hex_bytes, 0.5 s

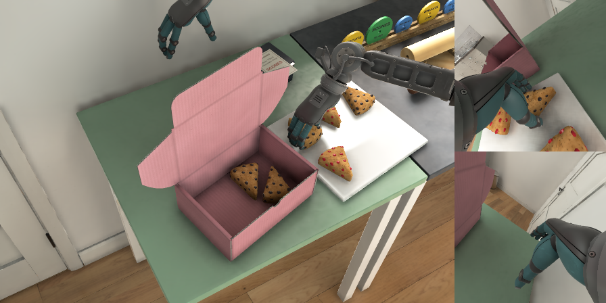R -90 762 919, 0 100 0, -87 0 -49, 96, tips 15 -12 123, 21 106 124, 4 106 125, -13 107 122. L 196 973 831, 1 100 -1, 74 0 68, 72, tips 15 -3 124, 21 -90 125, 4 -90 125, -13 -91 121. Base. Camera 1009, 0 79 62, 100 1 0

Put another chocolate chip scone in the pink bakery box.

8008008008008008000008008008008008008008008008008008008007FC8028058008008005DE8007B080080085F80080085A801800865801800800800
